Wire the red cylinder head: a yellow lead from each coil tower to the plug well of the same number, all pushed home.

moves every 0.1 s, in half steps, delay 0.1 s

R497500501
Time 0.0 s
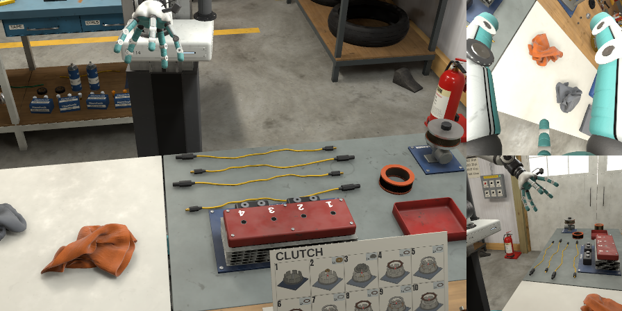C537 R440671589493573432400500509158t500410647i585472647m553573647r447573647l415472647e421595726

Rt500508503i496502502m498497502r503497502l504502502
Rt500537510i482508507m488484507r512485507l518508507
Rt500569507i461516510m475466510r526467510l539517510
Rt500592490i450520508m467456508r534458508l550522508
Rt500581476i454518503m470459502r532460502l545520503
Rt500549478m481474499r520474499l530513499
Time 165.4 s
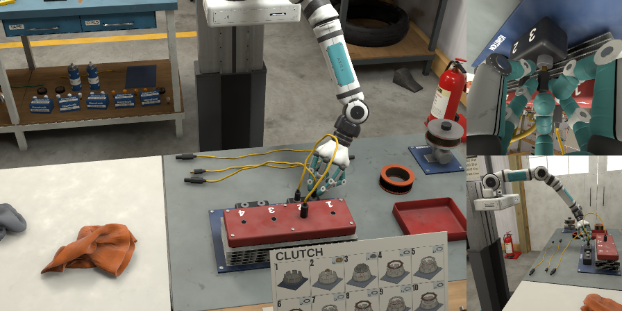C537 R562764556458580457511457410027t500469647i526492608m508510651r512483593l486493652e549639640

R497508505
R497512505
R497514505
R495512504
hold
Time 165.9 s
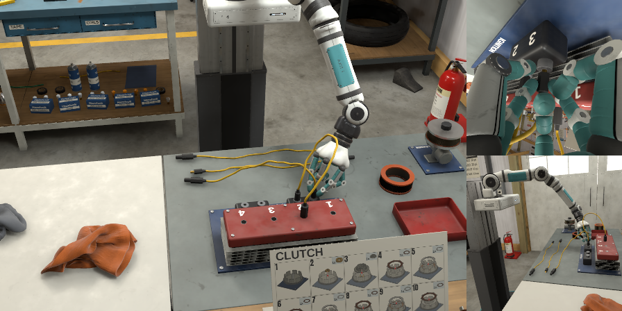C537 R562766556458580457511457410027t500469647i526492608m507511651r512483593l485495652e549640640

hold
Rm507508501l491497501
Rm508508501l490497501
Rm509507501l490497501
R497498501m508508500l490496500
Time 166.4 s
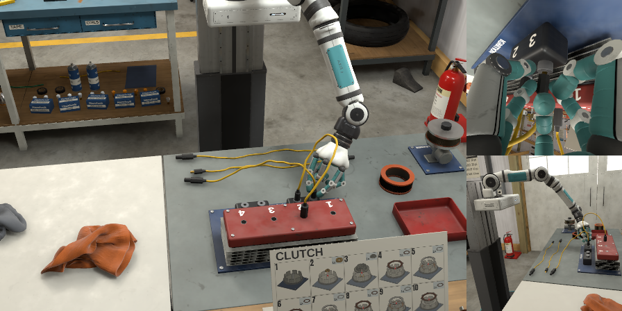C537 R562767556458580457511458410030t500469647i526492608m510515651r512483593l480494652e549641640

Rm505506499l494498499
Rm502504498l497499498
Rm499500497l501500497
Rm498498496l503501497
Rl504501496
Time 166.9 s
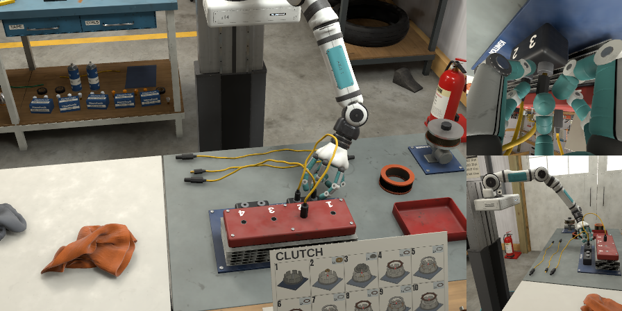C537 R562767556458580457511458410036t500469647i526492608m515521648r512483593l474491650e549641640

Rl503501497
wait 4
R499496502
hold
hold
hold
R489480498488498497500
R483464496478496493500
R487472501483498493500
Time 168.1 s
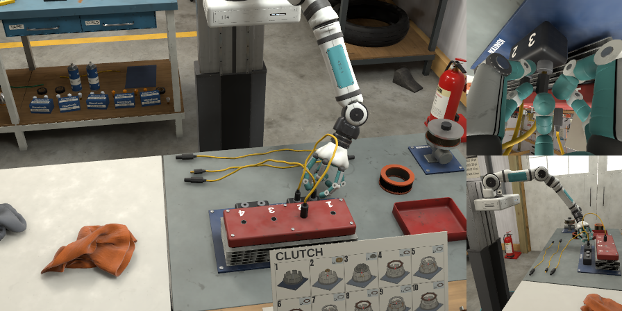C537 R561765556459579454511454412035t500469647i526492608m515520647r512483593l477492647e549639640

R493490503
hold
hold
Rm494492500l510503500
Rm494491500
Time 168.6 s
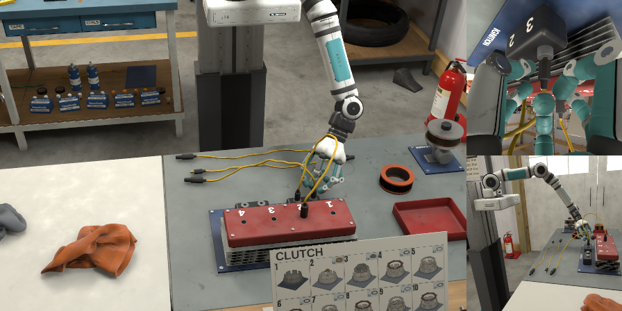C537 R560762555461576448510448415035t500469647i526492608m515520647r512483593l477492647e548634641

Rm494491500l510504500
Rm493490498l512504497
Rm493491497l511504497
hold
Rm493491495l512504495
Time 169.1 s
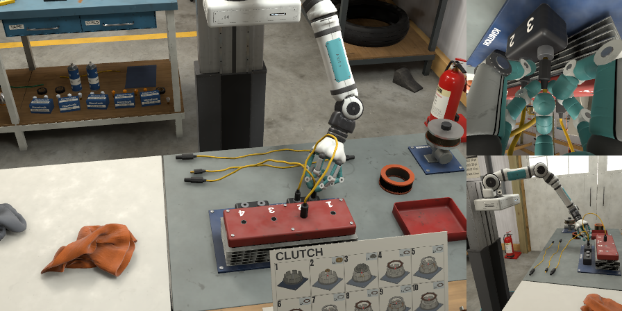C537 R560762555461576448510448415026t500469647i526492608m507509647r512483593l489496647e548634641

Rm489487492l517506491
Rm488486490l519507488
Rm486486488l520508485
Rm484485485l520510485
Rm483486485l519511485
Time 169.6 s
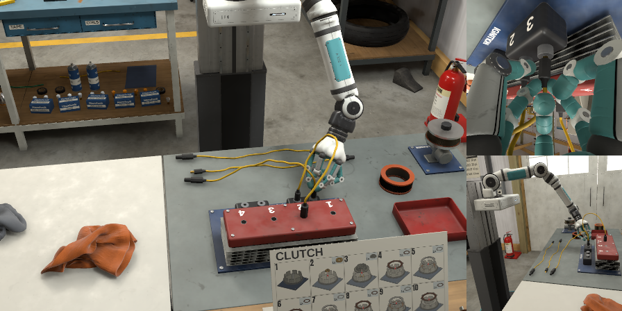C537 R560761555461576448510447416025t500469647i526492608m507507647r512483593l492496647e548634641

R498504503
R498514506
R499528509
R498538511
R498546511
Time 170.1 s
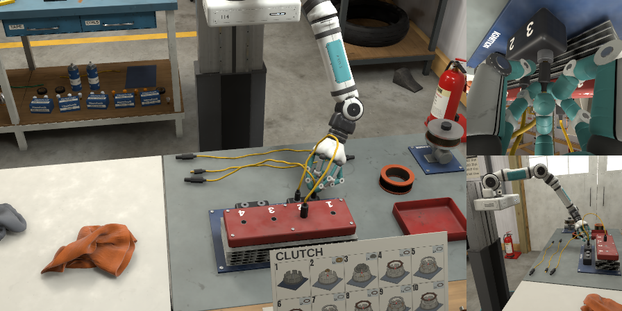C537 R560763556461576447510447416027t500469647i526492608m503512647r512483593l487501647e549635641

R497552512m500485494l515496493
R494554516m502475490l522492490
R492552512
hold
hold
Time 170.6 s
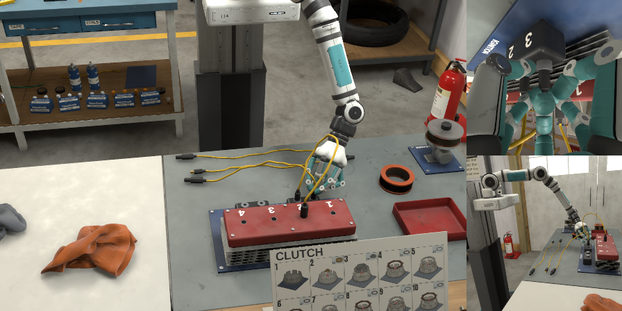C537 R561766557461574445511445418031t500469647i526492608m499518647r512483593l483507647e550640641

R488530504
R487512498
R489496495
R492488494
R496490499l519497490
